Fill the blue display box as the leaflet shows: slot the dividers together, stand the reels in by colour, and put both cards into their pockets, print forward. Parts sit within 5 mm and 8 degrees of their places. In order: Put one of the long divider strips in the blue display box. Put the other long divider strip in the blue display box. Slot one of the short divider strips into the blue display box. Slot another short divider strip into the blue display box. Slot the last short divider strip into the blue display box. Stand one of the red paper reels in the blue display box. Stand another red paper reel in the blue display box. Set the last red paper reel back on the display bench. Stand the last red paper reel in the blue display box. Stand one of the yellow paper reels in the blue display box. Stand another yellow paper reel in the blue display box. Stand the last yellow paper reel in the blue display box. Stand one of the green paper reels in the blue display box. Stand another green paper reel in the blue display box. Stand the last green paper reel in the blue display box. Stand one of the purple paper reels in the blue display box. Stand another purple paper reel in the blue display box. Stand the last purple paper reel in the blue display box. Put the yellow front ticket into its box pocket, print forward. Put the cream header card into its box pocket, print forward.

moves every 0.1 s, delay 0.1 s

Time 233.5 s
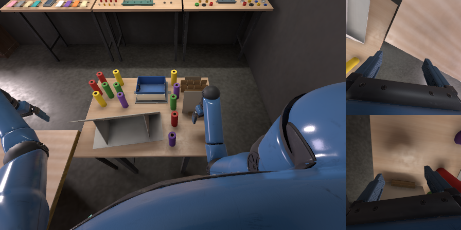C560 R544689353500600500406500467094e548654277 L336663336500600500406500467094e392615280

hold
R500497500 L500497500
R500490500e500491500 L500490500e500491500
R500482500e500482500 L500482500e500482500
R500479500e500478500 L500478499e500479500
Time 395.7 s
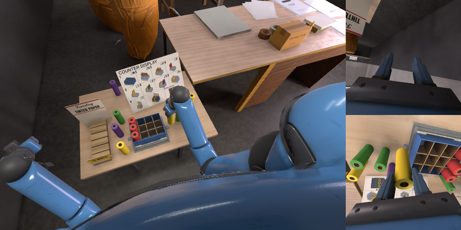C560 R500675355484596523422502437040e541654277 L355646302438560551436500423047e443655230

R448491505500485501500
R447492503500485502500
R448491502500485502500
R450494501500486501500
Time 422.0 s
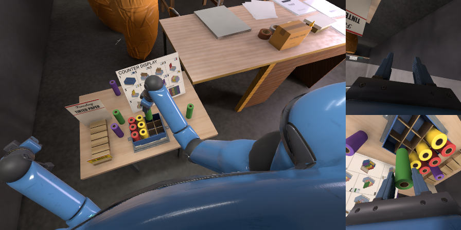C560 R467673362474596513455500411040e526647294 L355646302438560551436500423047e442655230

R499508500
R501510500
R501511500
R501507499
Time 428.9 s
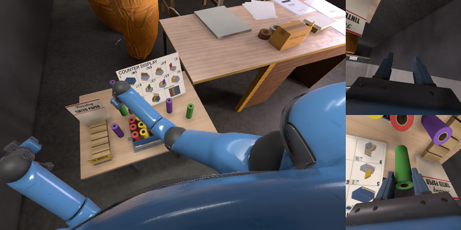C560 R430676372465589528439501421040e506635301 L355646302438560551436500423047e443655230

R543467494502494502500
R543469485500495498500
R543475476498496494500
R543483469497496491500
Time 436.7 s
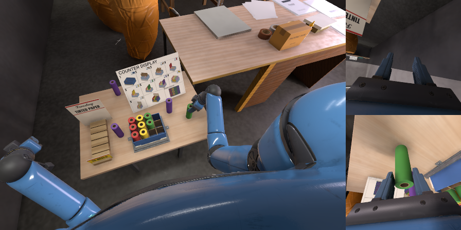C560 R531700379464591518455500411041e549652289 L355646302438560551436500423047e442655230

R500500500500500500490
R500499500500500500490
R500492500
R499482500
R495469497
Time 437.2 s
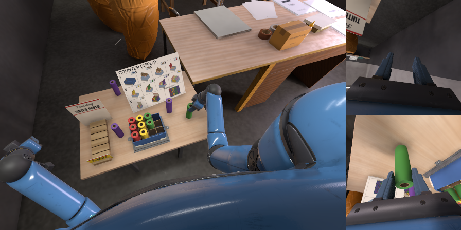C560 R531697379464591519455500411040e549652288 L355646302438560551436500423047e442655230

R488461492499500500500
R475469483
R464480475499500499500
R460483472
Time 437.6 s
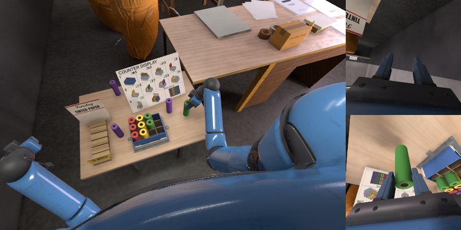C560 R523684374465592518455500411040e548652288 L355646302438560551436500423047e442655230

R460482471499500499500
R461481471
R462482470
R462484468
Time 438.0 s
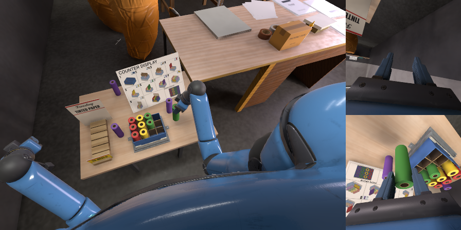C560 R506676361466593517455500411040e544653281 L355646302438560551436500423047e443655230

R462486467
R463485466500500501500
R463486466500500502500
R464493468501499502500
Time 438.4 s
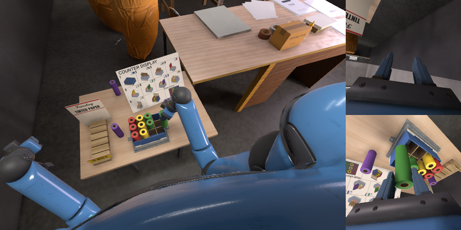C560 R489669346466592518454500411040e542654275 L355646302438560551436500423047e442655230

R467500474501499502500
R477508485
R487513496
R495509501
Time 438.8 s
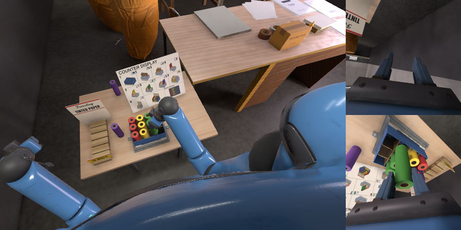C560 R477671337464592518455500411040e541655272 L355646302438560551436500423047e443655231

hold
hold
hold
R496502501
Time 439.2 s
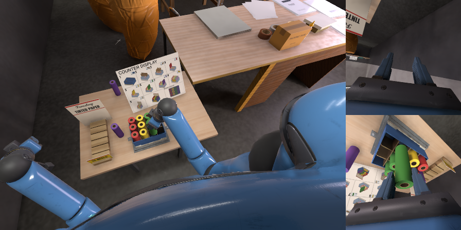C560 R476672338464591518455500411040e541655271 L355646302438560551436500423047e442655230

R493506503
R495508503
R499510501
R501517500
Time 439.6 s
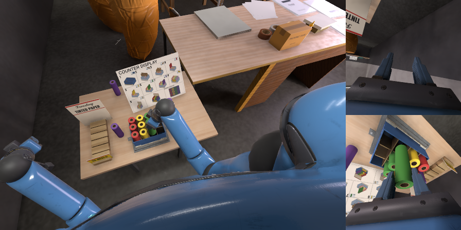C560 R474675339464591518455500411040e541655272 L355646302438560551436500423047e443655230

R501526500
R500534500
R500539499
R500534499
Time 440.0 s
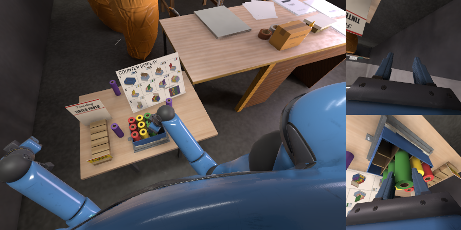C560 R474688339464592518455500411040e543655269 L355646302438560551436500423047e442655230

R501525500
R501513500
hold
hold
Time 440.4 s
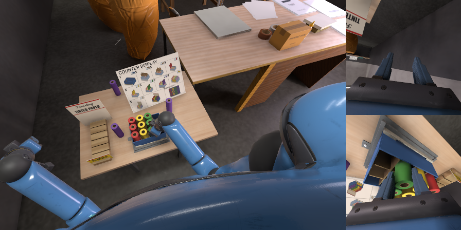C560 R474697339464591518455500411040e545655267 L355646302438560551436500423047e442655230

R500500500500500500510
R500500500500500500506
hold
hold
hold
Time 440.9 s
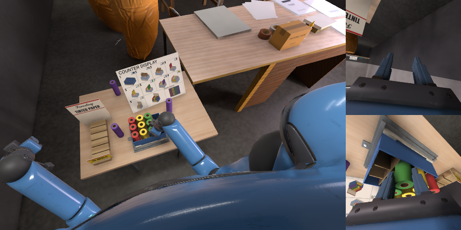C560 R474697339464591519455500411047e545655266 L355646302438560551436500423047e442655230

hold
R500498500
R500492500
R500484500
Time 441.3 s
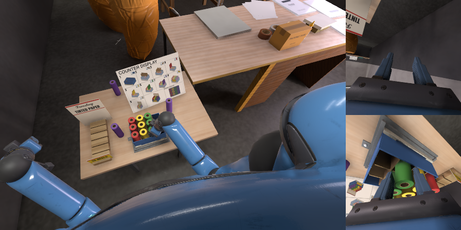C560 R474697339464591518455500411046e545655266 L355646302438560551436500423047e442655230

R500481500
R500481500500500500517
R500481501
R501482504
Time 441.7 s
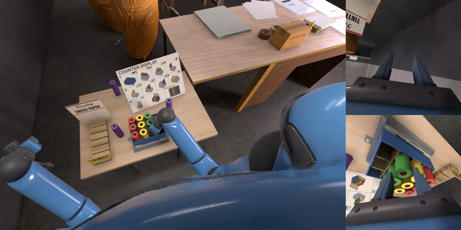C560 R474689339464591519455500411046e544655268 L355646302438560551436500423047e442655230

R507485518
R513488533
R517493542
R520497546
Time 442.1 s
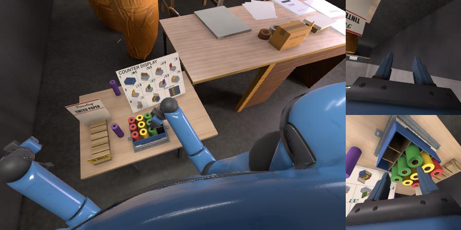C560 R477683347464591519455500411063e541655273 L355646302438560551436500423047e443655231

R521499548
R521499548
R521500547
R522501547
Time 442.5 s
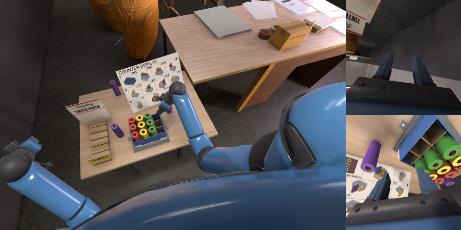C560 R487682370463591518455500411063e538652287 L355646302438560551436500423047e442655230

R521500545
R519501541
R513507527
R506512512
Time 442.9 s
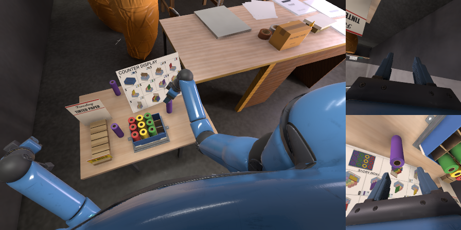C560 R495683388463591518455500411063e538646302 L355646302438560551436500423047e442655230

R502508502
R500502499
hold
hold
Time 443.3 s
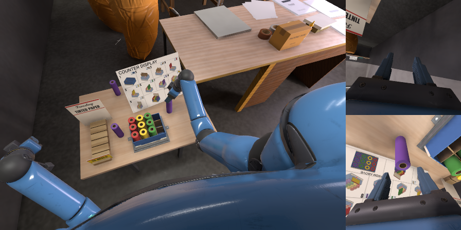C560 R497686391464591518455500411063e538645304 L355646302438560551436500423047e442655230

R500506500
R501514500
R501522500
R501527499
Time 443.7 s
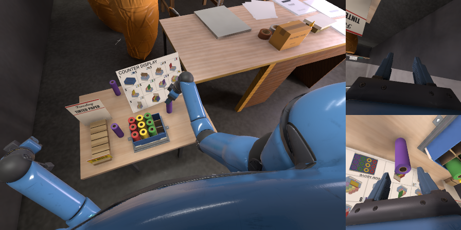C560 R497690391464591518455500411063e538645303 L355646302438560551436500423047e442655230

R501523499
R501516499
R500508500
R500502500
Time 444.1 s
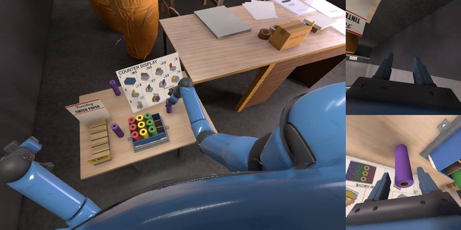C560 R497700390464591518455500411063e538646302 L355646302438560551436500423047e442655230

hold
R500499499500500500460
R500500499500500500460
R500500500500500500460
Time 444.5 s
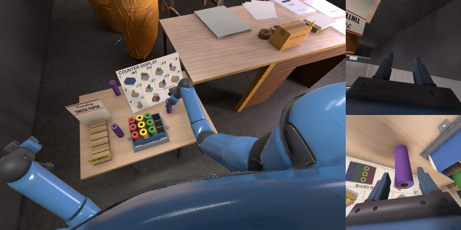C560 R497700390464591518455500411062e538646302 L355646302438560551436500423047e442655230

R500499500500500500460
R500499500500500500460
hold
R500498500
R500490500
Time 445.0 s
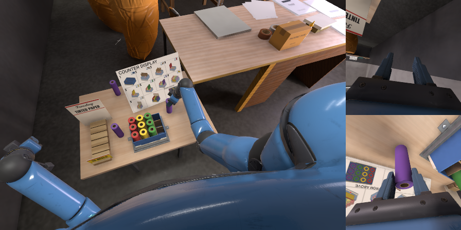C560 R497700390464591518455500411040e538646302 L355646302438560551436500423047e442655230

R500481499
R498468494
R496459485
R493463470
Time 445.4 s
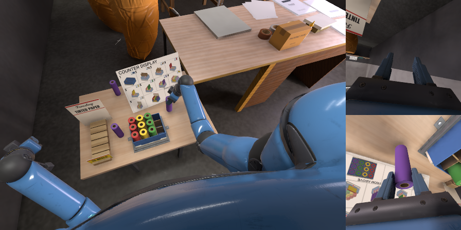C560 R497692389464591519455500411040e538646301 L355646302438560551436500423047e442655230

R491472457
R491474452
R493474451
R492478450
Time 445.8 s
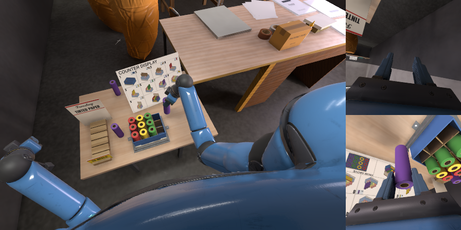C560 R494677373464591519455501411040e539651290 L355646302438560551436500423047e443655230

R491483449
R490488451
R490493456
R492504470
